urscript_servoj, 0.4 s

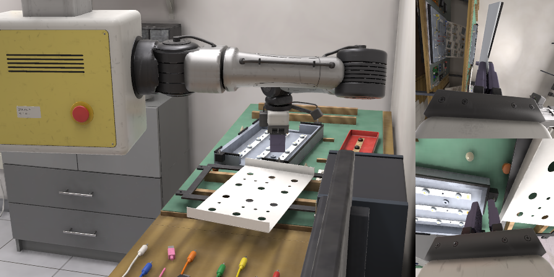R joints 91 95 -108 131 78 -77 126, 309 -441 93, 1 0 -100, -100 -4 -1, 16. L joints 30 45 -30 75 143 -65 -2, 573 290 97, 27 -96 2, 0 2 100, 2. Torso joints 334. Base. Camera -1137 -469 586, 94 14 -31, 14 -99 -2
servoj([1.5956, 1.6525, -1.8892, 2.2896, 1.3672, -1.3478, 2.1910]) # right
rq_move(212) # right
servoj([0.5206, 0.7771, -0.5213, 1.3130, 2.4968, -1.1296, -0.0436]) # left
rq_move(251) # left
set_torso([0.334])
set_base([0.000, 0.000, 0.0000])

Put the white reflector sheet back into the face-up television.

servoj([1.5668, 1.7856, -1.8805, 2.3866, 1.3383, -1.3486, 2.4436]) # right
servoj([0.5188, 0.7710, -0.5163, 1.3068, 2.5098, -1.1350, -0.0417]) # left
rq_move(255) # left
set_base([0.000, 0.000, -0.0001])
